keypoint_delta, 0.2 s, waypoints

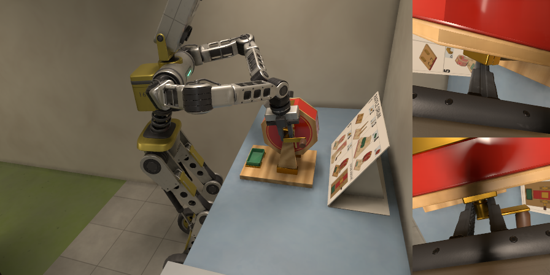R 231 612 1038, 20 97 11, 93 -15 -34, 21. L 294 618 1201, 59 69 -42, -67 71 24, 0. Base. Camera 808, -5 49 87, 99 11 0

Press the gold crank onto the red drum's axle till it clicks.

R497499492521497498482503512 L501500507496503498501497495 B500500500
